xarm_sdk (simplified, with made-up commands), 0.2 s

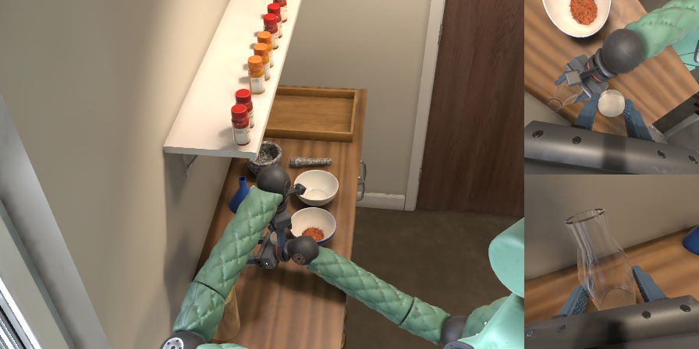R 911 153 48, 77 55 -31, 58 -81 0, 66. L 774 109 206, 0 0 -100, -97 23 0, 40. Camera -204 731 1511, 63 -38 -68, -57 -82 -7
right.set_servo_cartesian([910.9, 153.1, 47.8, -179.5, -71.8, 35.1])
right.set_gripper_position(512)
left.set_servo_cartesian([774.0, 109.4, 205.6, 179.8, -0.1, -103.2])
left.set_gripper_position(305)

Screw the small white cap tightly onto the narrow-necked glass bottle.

right.set_servo_cartesian([910.9, 153.0, 47.8, -179.5, -72.3, 35.1])
right.set_gripper_position(238)
left.set_gripper_position(230)
